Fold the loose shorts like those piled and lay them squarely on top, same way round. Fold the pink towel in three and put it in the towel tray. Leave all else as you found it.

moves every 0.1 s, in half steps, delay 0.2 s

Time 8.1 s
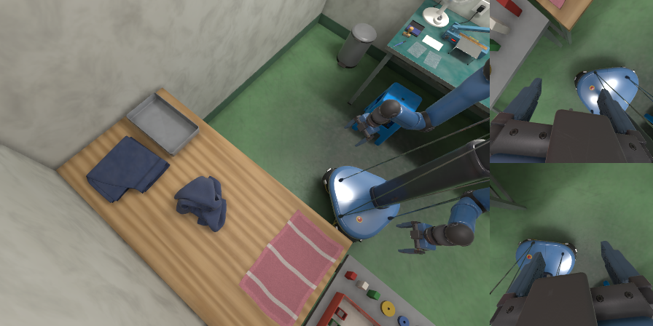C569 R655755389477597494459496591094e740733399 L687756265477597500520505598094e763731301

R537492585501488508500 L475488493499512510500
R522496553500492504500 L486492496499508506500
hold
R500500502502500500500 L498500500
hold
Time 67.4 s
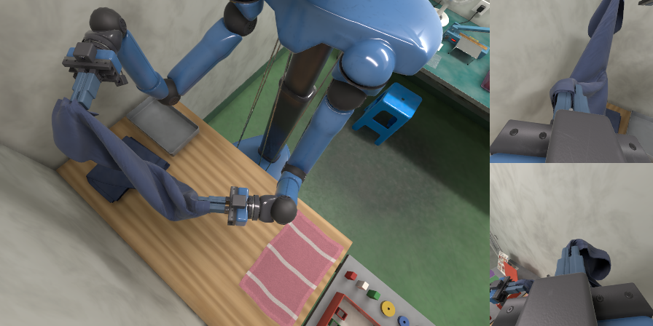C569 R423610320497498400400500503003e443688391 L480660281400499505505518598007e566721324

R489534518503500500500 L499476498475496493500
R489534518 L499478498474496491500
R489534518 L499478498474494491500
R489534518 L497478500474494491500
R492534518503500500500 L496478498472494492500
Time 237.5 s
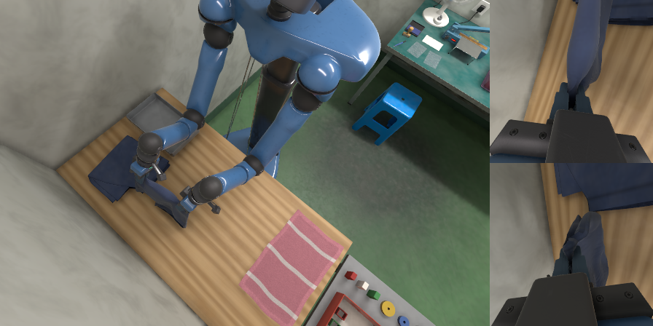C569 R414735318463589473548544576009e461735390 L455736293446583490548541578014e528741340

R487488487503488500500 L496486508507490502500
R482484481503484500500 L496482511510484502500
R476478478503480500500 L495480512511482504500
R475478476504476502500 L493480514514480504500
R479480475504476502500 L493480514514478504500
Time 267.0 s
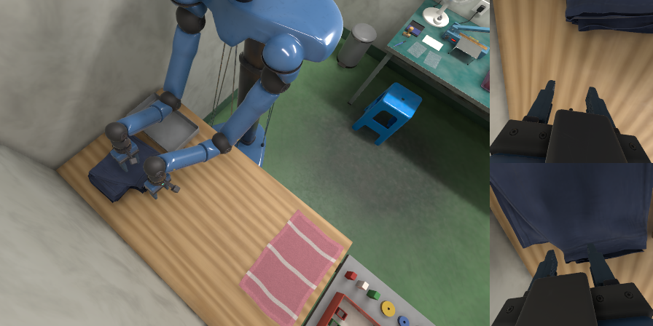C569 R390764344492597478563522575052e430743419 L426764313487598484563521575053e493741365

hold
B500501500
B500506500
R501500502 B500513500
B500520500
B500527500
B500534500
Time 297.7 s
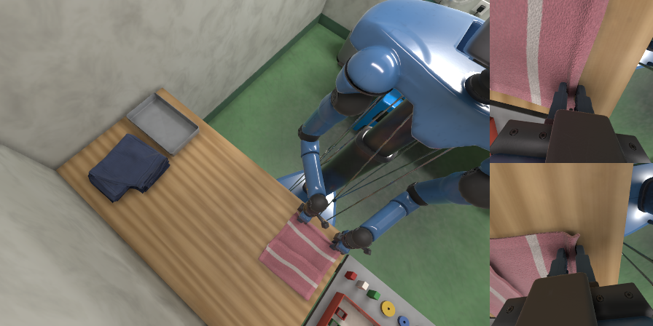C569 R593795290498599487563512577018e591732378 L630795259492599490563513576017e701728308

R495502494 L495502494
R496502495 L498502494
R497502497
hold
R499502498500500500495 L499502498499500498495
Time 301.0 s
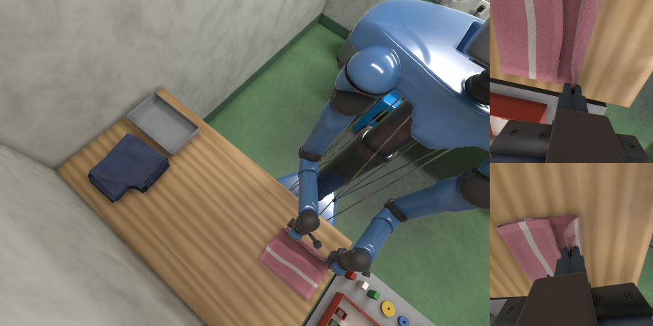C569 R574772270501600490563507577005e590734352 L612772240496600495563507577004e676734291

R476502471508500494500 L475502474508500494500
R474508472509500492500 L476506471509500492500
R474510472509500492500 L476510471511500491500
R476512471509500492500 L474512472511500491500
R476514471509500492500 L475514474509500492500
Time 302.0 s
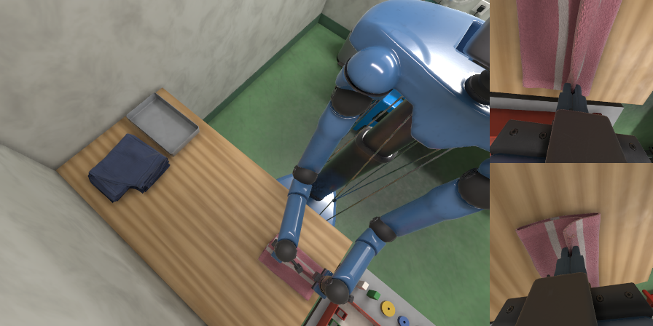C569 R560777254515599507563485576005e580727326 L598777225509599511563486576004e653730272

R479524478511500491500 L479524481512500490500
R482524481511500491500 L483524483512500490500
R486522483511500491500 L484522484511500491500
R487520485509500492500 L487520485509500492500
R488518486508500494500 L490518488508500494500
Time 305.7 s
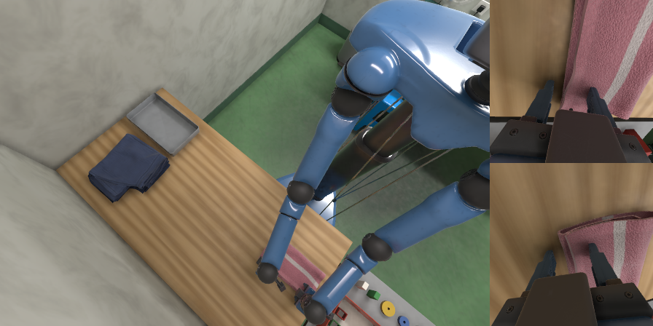C569 R548793239515598510563483576056e569712304 L586793210512598513563482576056e637718255

L500504500
hold
R500504500502500499500
hold
hold
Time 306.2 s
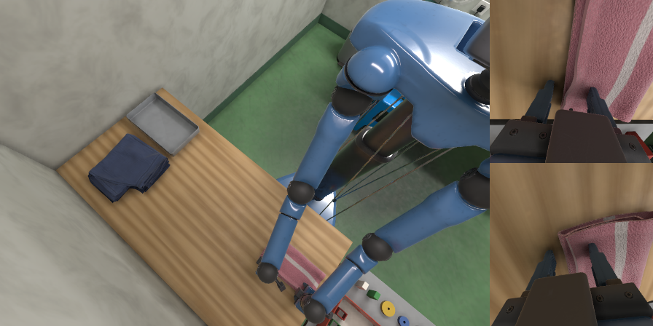C569 R548794239515598510563483576056e568711304 L586794210511598513563483576056e636718255

R503504503502500499496 L501502502502500499495
R504504505503500497490 L503502503503500497490
R505504506503500495500 L505502506505500496500
R506502508503500495493 L505500506505500496494
R508502509506498495500 L505500506505500496500
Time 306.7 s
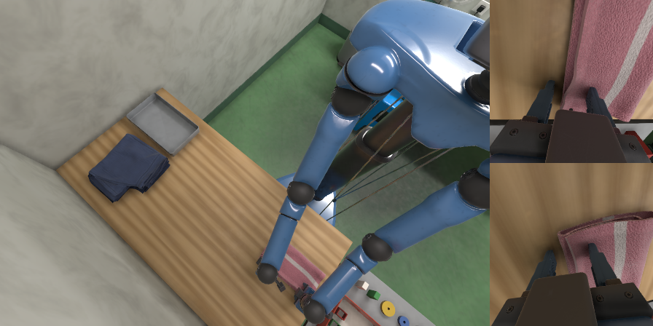C569 R548793239515598511563482576055e568710303 L586794210512598514563482576054e636718255

R506502508506500495494 L504500505505500496494
R506502508506500495500 L504500505506500495500
R506502508506500495493 L504500505506500495493
R505504506508500494500 L505500506508500494500
R505502506508500494495 L504500505508500494495
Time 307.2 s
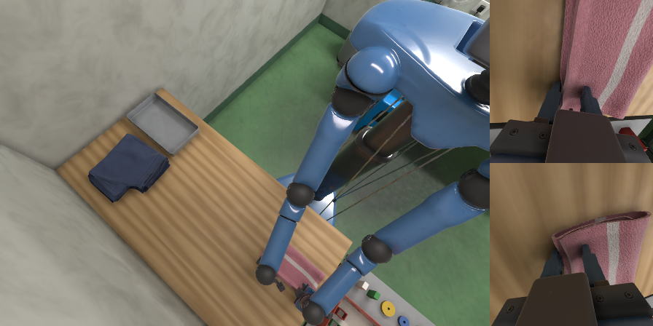C569 R549794241519597515562476575036e567708301 L587794212515597518562476575035e634716253

R506502508506500495500 L504502505
R505502506503500497494 L504500505502500499494
R506502508 L505500506
R505500509500500500494 L505502506500500500494
R504500507 L505502506
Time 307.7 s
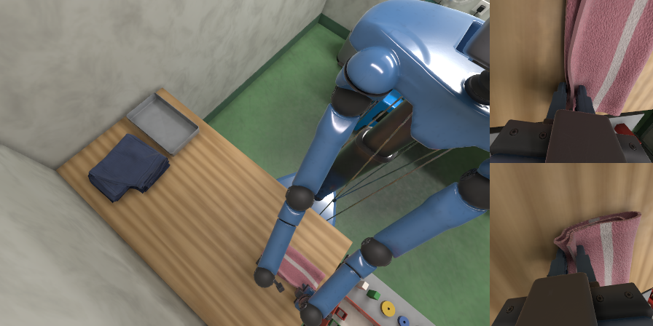C569 R550794242524595520560469574019e565703297 L588794213520595523560469574019e632714251

R504502505 L505502506
hold
R500500500
hold
R500500500498500501492 L501502502500500500493
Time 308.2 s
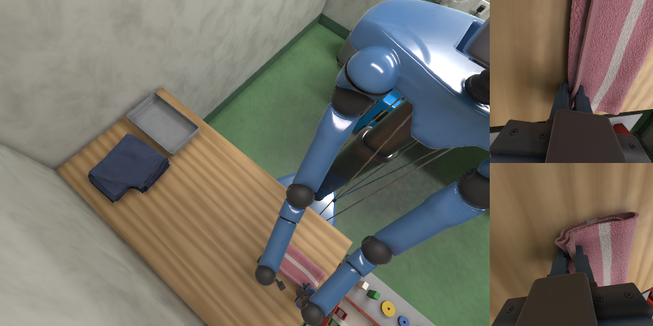C569 R551794244524595520560469574016e566706299 L589793214520595523560469574014e634715253

R500502500498500501492 L501502502500500500493
R500502500500500500492 L501502502500500500493
hold
hold
R499502498500500500493
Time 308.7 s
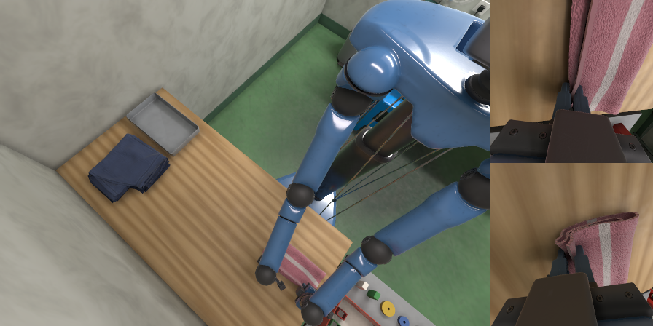C569 R551794244524595520560469574016e566707299 L589793215520595524560469574009e634715253

R499502498500500500493
R500500500500500500493
hold
hold
hold
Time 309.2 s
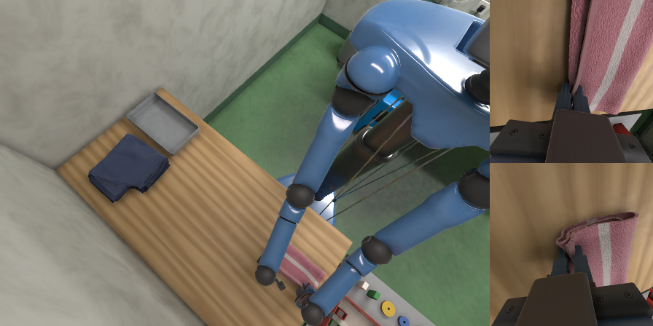C569 R551793244524595521560469574012e566706299 L589793215520595524560469574009e634715253

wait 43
R499500498498500501500 L500502500498500501500
R500498500 L500500500
R501494502497500503500 L501494502497500503500
R501488502495500504500 L503490503495500504500
R503482503494500505500 L503484503494500505500
R505478506494500505500 L504478505494500505500
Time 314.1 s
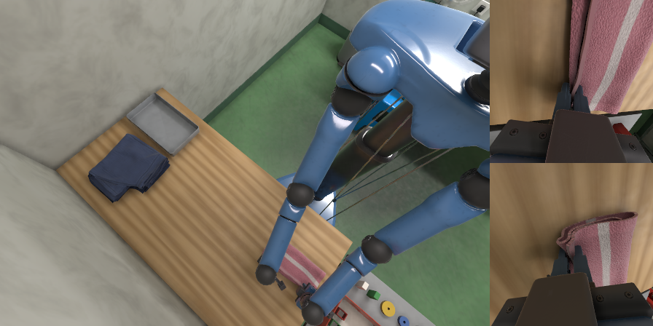C569 R551793244523595519560470574012e567709301 L589793215519596522560470574008e635716254

R508474509494500505500 L508472509492500506500
R509468511492500506500 L509468511491500508500
R510466512491500508500 L510466512491500508500
R512466514489500509500 L512464514489500509500
R514464517488500510500 L513462515488500510500
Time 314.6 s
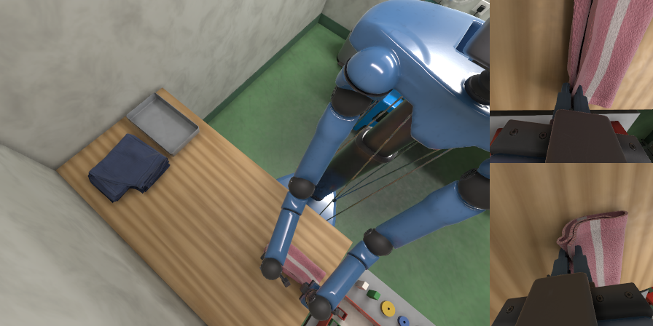C569 R553786245518598513562479576012e572718311 L591786216514598516562479576008e642723261

R517460520488500510500 L514462517488500510500
R516458523488500510500 L517460520488500510500
R516458523486500512500 L516458523486502512500
R516456526487500513500 L515456524486502512500
R513454528487500513500 L512454527487500513500
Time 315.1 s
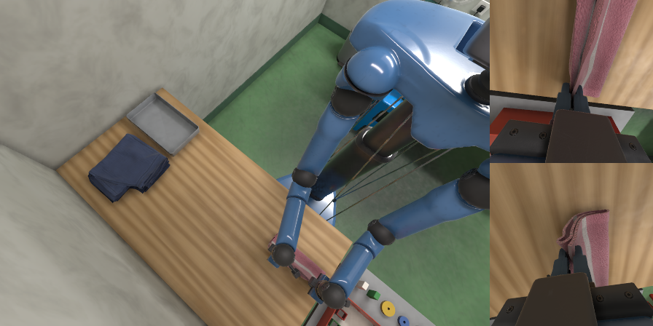C569 R557776250508600501563494577012e579726324 L594776221504600505563494577008e651729270

R506454532486500512500 L504454530487500513500
R498454538488500510500 L497456537487500513500
R489456543489500512500 L491456542487500513500
R484460547487500513500 L483458545489500515500
R480464548489500512500 L477462548490500513500
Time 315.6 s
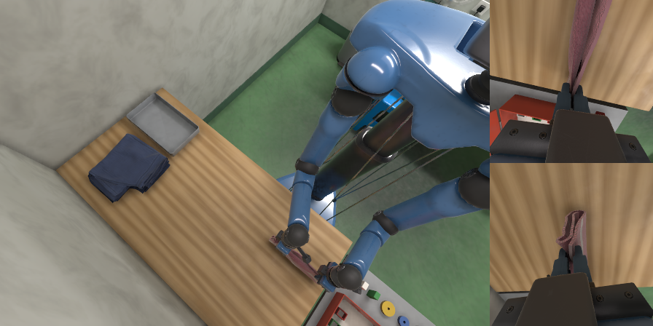C569 R559763259497599488563511577012e584731338 L596763229492599492563511577008e660732279

R476468549491502510500 L476468549491500510500
R471472553494502508500 L470472551492502509500
R465476555494500505500 L464476554495502507500
R459478557494500505500 L458478556495500507500
R453480560495500507500 L453480560495500507500
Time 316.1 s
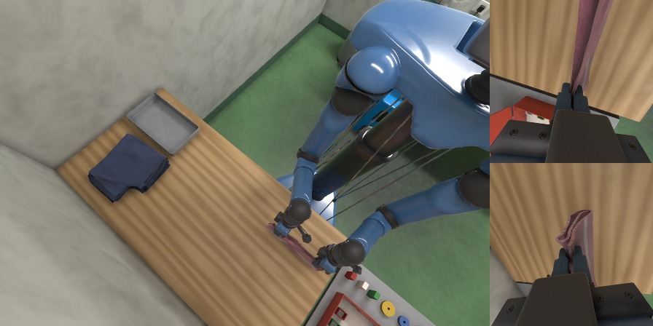C569 R553753272487597478562525574011e588734351 L590753242481597482562526575008e664733285

R450482562495500507500 L450482562494500505500
R450486562494500505500 L449484561494500505500
R451488559495500504500 L449488558497500505500
R451490557498500504500 L451492557498502504500
R450494555 L450494555500502503500
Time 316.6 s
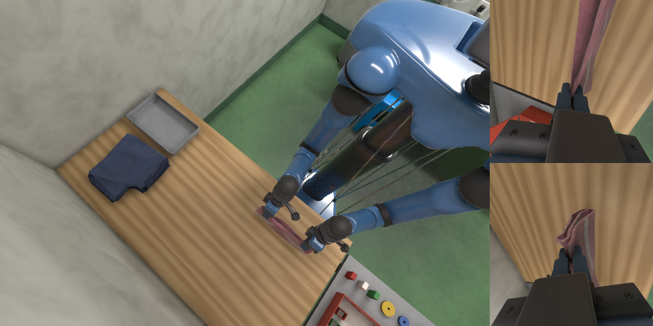C569 R542748287483595473560532573011e592734360 L579748257477595478560532573008e659733287

R451496554 L451494554
R454496551 L454496551501500502500
R457496546 L457496546
R464498538 L464496538
R472498529 L472498529501502502500
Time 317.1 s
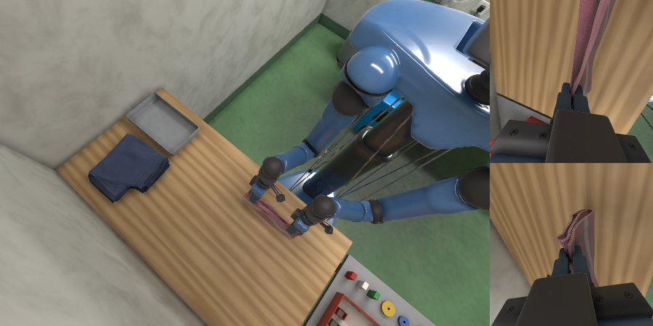C569 R527746304481594471559534573011e593734360 L564747273474594477560534572008e649730289

R481498518 L481500518
R491500510 L491498510501500502500
R495500504 L497498505
hold
hold
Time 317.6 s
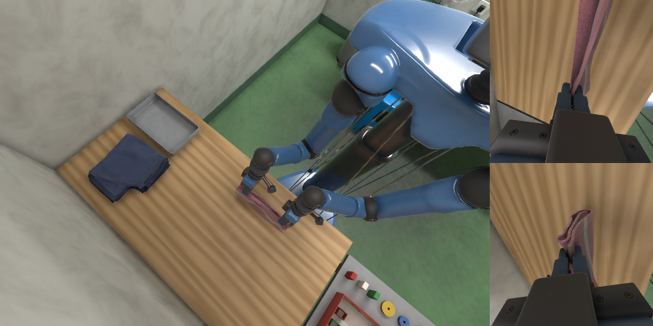C569 R520746311481594471559534573011e591734359 L557746281474594478560534572008e643728291

hold
L500500500498500501500
hold
hold
hold
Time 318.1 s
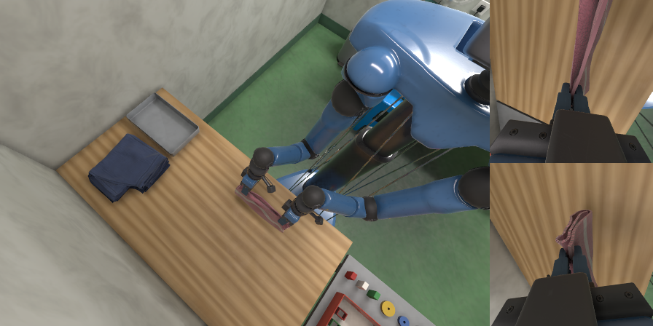C569 R520746311481594471560534573011e591734359 L557746281473594478560534572008e643728291

hold
hold
hold
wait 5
B500498500
B499494500
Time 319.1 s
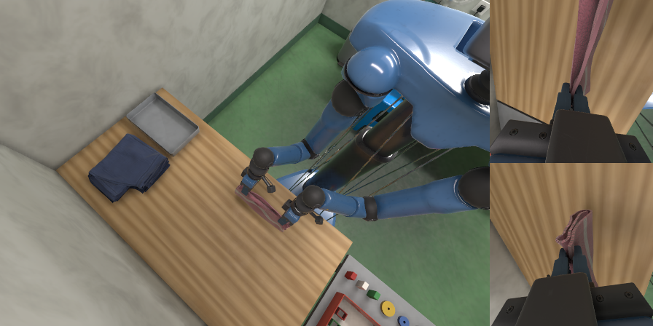C569 R520746311481594471560534573011e591734359 L557746281473594477560535572008e643729292

B499489500
R498500504 B498486500
B498482500
B497479500
B497476500
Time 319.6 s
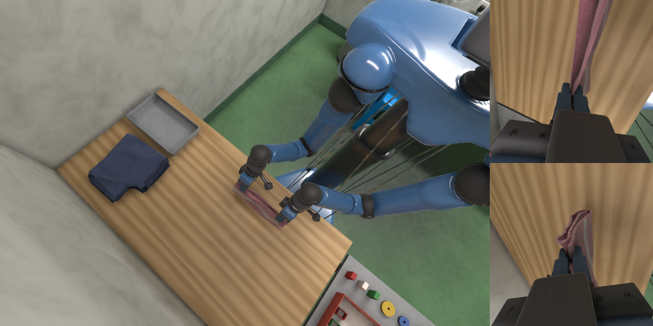C569 R517746315481594472560534573011e588734362 L553746284473594478560535572008e640729294

B496473499
B496469499
B496466500
B496463500
B495460499
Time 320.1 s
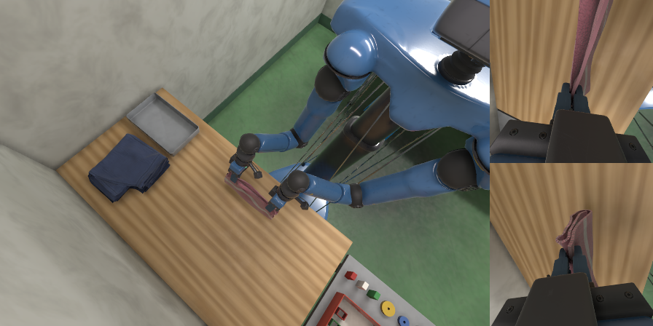C569 R506746326481594472560534573011e579734372 L543746295473594478560535572008e631729305

B494457499
B494456500
B494454500
B494452500
B494450499
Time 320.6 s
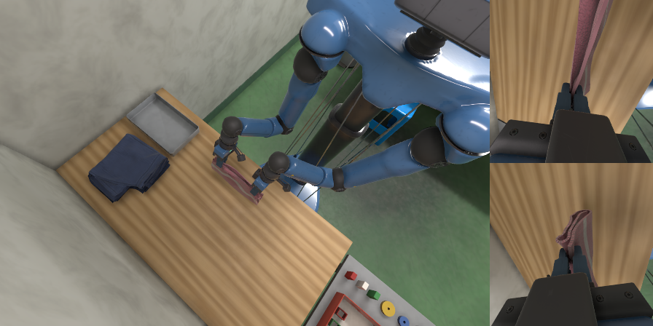C569 R490746343481594472560534573011e563734389 L527746313473594478560535572008e615729321

B494449499
B493447500
B493446500
B493446499
B493446499
